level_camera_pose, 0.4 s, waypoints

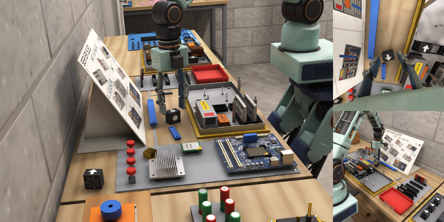R -9 454 1095, 0 100 0, 86 0 52, 59. Base. Camera 511, -2 40 92, 100 6 0
R498613524500600500586500552059 B500500500

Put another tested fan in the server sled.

R498616524500600500586500552059
